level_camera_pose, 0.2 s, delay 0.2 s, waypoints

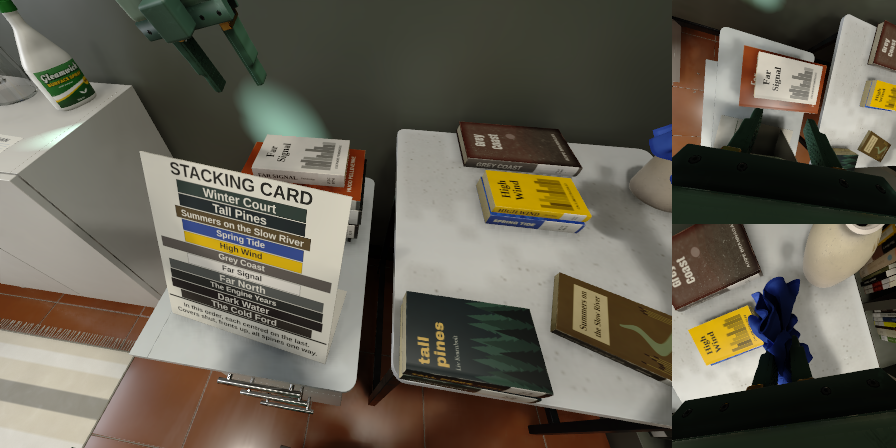R 545 232 332, 10 97 24, 96 -2 -29, 15. L -132 165 380, 28 93 23, 95 -24 -20, 55. Base. Head 9 52. Camera 1189, 0 78 62, 100 0 0
R636558333510597524596498471015 L467541345528593523595476480055 B500500500 E500500

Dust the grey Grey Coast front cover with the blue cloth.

R636558333510596525595498470008 L467540345528593523595476480055 E497500
